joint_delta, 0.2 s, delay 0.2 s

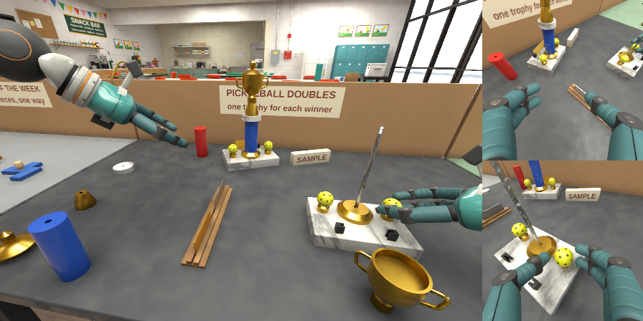R joints 18 45 -15 109 55 -42 81, 518 -217 821, 66 50 -56, 57 -82 -5, 38, tips 0 -28 145, 12 27 147, -12 27 147. L joints 44 67 -35 103 -97 41 -105, 563 216 916, 53 -57 -63, -74 -68 -1, 67, tips 0 43 145, 12 -42 147, -12 -41 147. Torso joints 468. Base. Head 9 26. Camera 198 14 1049, 89 14 -44, 16 -99 0

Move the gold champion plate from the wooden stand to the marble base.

R475519524555490468538492t500504500i500496500m500494500 L500500500500500500500501t500500500i500500500m500500500 B500500500 E500499
